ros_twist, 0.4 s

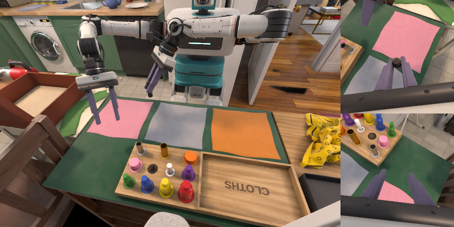R 572 -293 133, 51 26 -82, 45 -89 0, 60. L 387 -189 155, 32 -44 -84, -81 -58 0, 20. Base. Camera 913 46 553, -69 -19 -70, -22 97 -5

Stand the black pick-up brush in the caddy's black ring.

right_twist: {linear: {x: 0.000, y: 0.000, z: 0.000}, angular: {x: 0.00, y: 0.00, z: 0.00}}
right_gripper: {position: 0.060}
left_twist: {linear: {x: 0.184, y: 0.075, z: 0.016}, angular: {x: 0.00, y: 0.00, z: 0.26}}
left_gripper: {position: 0.012}
cmd_vel: {linear: {x: 0.000, y: 0.000}, angular: {z: 0.000}}
